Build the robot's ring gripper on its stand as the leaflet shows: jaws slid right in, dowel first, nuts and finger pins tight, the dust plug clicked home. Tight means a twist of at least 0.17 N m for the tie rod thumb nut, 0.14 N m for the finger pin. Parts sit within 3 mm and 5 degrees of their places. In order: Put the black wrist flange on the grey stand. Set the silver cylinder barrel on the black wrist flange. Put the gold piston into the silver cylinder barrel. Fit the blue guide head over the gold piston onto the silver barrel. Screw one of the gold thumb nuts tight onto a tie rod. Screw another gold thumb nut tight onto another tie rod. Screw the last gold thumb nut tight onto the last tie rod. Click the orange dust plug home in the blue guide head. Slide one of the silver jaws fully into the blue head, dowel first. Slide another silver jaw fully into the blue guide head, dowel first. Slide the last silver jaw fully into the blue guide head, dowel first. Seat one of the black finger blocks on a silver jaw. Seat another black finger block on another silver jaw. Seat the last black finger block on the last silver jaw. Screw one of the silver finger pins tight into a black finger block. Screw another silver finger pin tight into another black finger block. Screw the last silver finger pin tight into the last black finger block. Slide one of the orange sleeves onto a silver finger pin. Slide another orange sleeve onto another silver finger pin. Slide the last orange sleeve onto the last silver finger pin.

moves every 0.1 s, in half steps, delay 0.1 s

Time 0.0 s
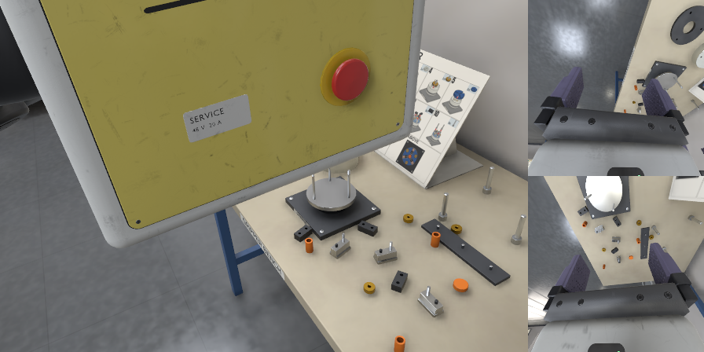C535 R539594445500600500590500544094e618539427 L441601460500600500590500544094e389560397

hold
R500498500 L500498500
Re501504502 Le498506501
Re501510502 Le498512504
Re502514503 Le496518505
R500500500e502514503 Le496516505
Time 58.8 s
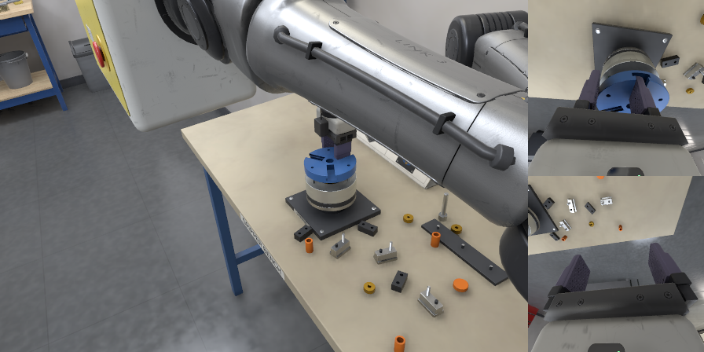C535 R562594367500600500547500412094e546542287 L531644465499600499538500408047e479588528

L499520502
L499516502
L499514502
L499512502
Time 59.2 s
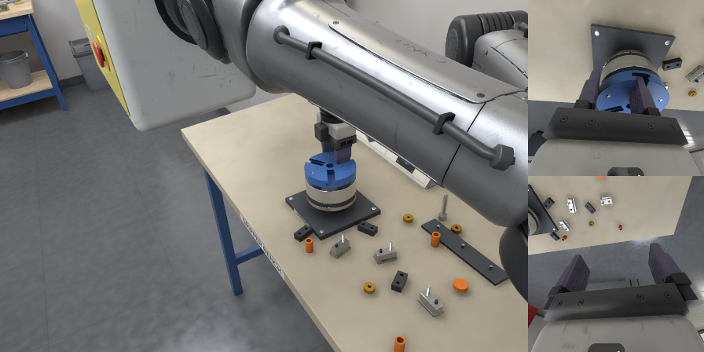C535 R561595367500600500547500412094e546542287 L531648465499600499538500408047e479589527

hold
hold
hold
L499500502500498500510
L498500504501496498508
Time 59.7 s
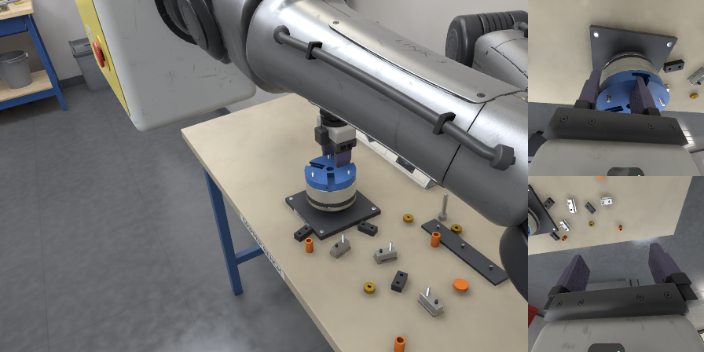C535 R562594367500600500547500412094e546542287 L531650465499600499538500408047e478590526

L498500504501496498500
L498498504501494498500
L498490504
L499484502
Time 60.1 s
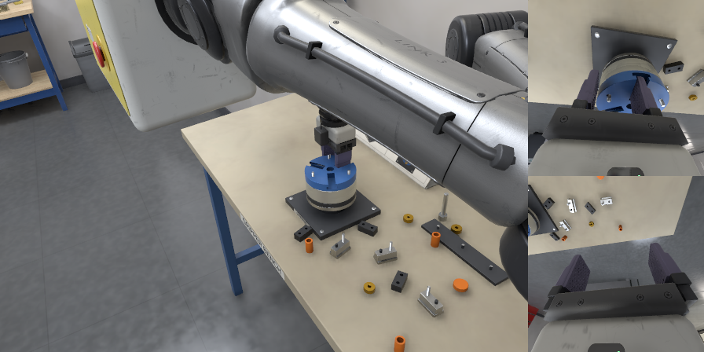C535 R562595367500600500547500412094e546542287 L531650466500600500540500408055e478590526

L500482500
L500482500
L500488500
hold
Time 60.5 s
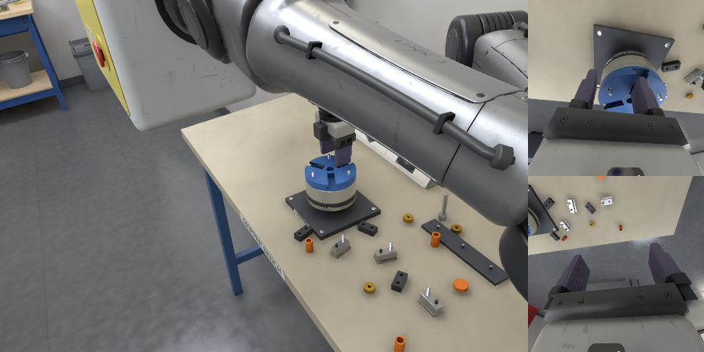C535 R561595367500600500547500412094e546542287 L531646466500600500541500409055e478589527

hold
R501512512500490500460 L499482502
R503528529500480500460 L495464509500500500505e501480519
R504548549500466500460 L481460537
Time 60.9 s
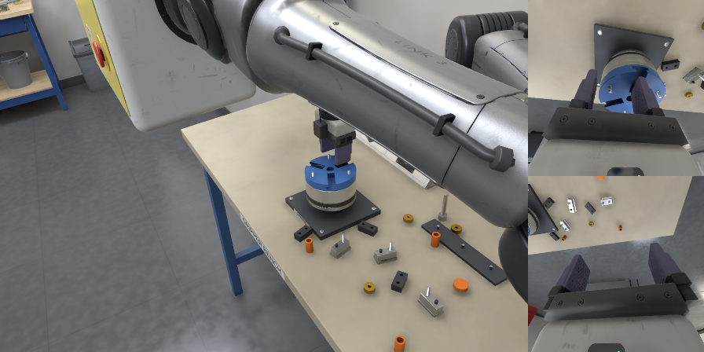C535 R562595367500600500549500413094e546544287 L531645466500600500541500409055e478589528

R506560562500454500500 L464468565
R505570573500448500460 L452474583
R508574576500444500462 L449474589
R508574576500444500500 L449474593
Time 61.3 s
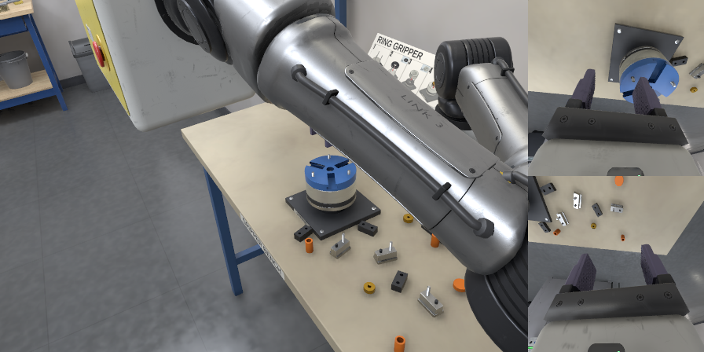C535 R563607379500600500572500431067e550567299 L525637477500600500541500409060e470582538

R508574576500444500500 L449474593e420444558
R508574576501444498500 L447474592e419440552
R508574576501444498500 L448474590e416440544
R508576574500444500500 L448474590e415440537
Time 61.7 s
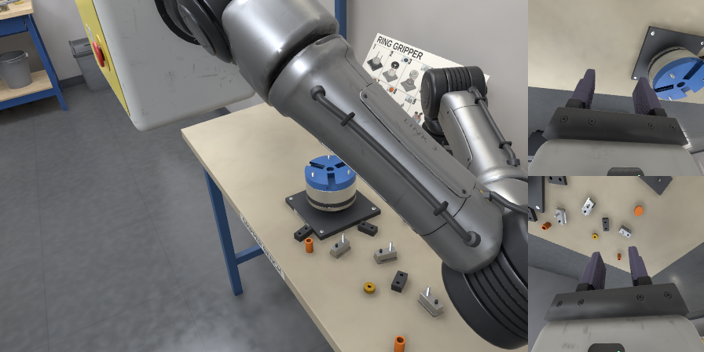C535 R565623395500600500594500466038e553582314 L514632497501600500541500409060e453571550

R508576574500444500500 L450474591e416438531
R508574574501444498500 L450474591
R507572573501444498500 L450474587
R508574574500442500500 L457478574
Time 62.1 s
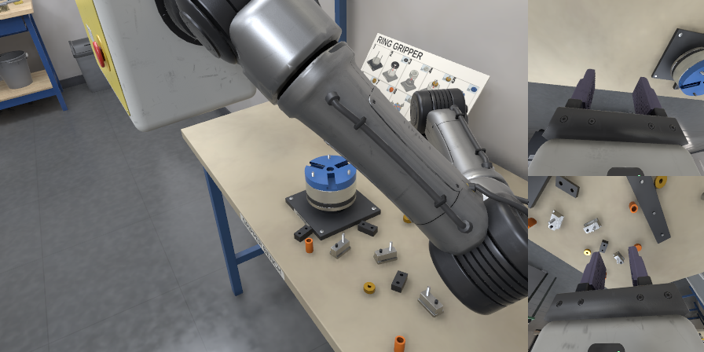C535 R566639411500600500600500506038e555591330 L503626515500600500541500409060e436559556

R508574576500444500500 L467482564
R509570573501446498500 L476488546
R506566566503448499500 L482492531
R507560556502456501500 L490496515
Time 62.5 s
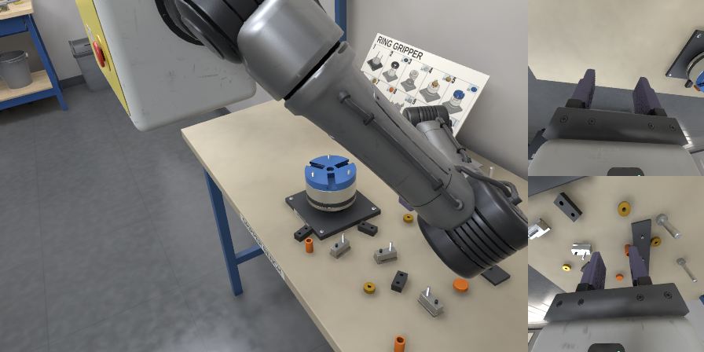C535 R568654427500600499589500545038e557595347 L496623529500600500541500409060e424550557

R507550542500466500500
R503540524500482500500
R500532509
R499518502501500498500 L500500500
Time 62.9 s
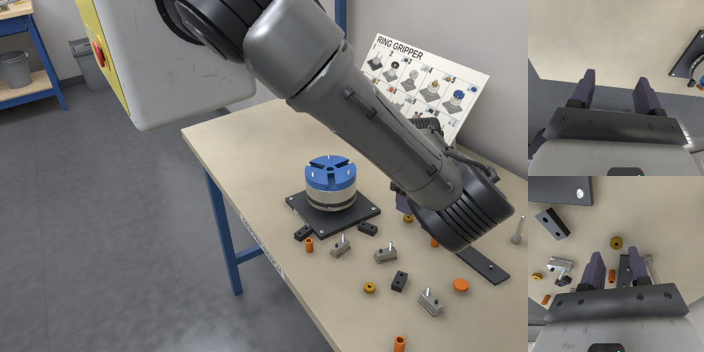C535 R569665436500600500575500566038e557597358 L494622531500600500541500409060e422548557

R500506500
hold
hold
R500518500
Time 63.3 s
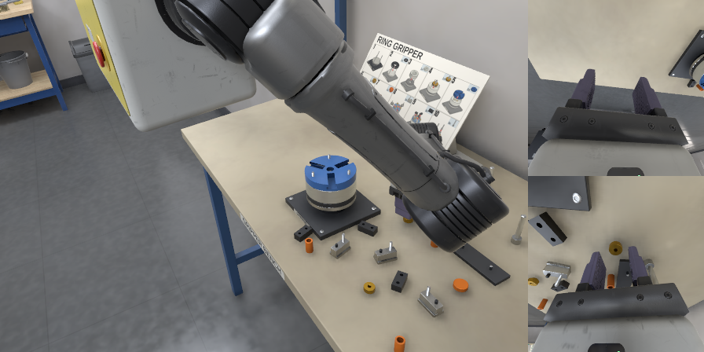C535 R569667436501600500575500566038e556598359 L494622531500600500541500409060e422548557

R499534502501500503500
R497540501
R498532499500500500500
R499518497
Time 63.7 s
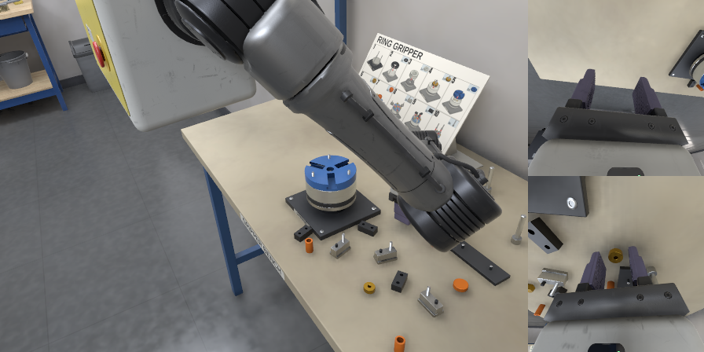C535 R569673437499600500575500566038e555599360 L494622531500600500541500409060e422548557

R500506500
hold
R500500500500500500462
R500500500
hold
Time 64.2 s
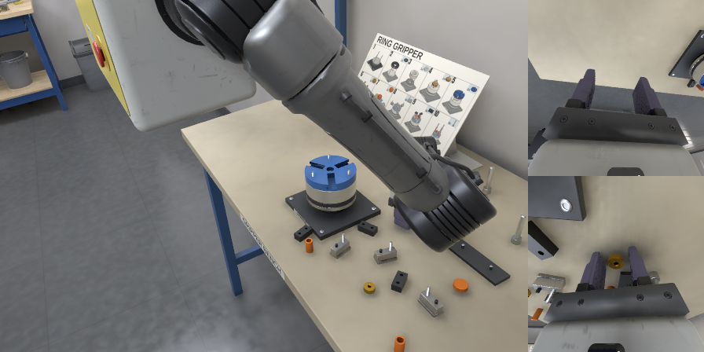C535 R569675436500600500575500566038e554600361 L494622531500600500541500409060e422548557

hold
hold
hold
hold
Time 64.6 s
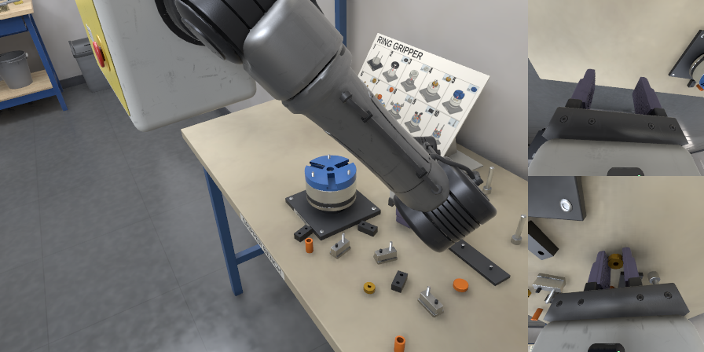C535 R569675436500600500575500566022e554600361 L494622531500600500541500409060e422548557

hold
R500480500
R496462503500498500500
R486448506500482500500
R469444511500464500500
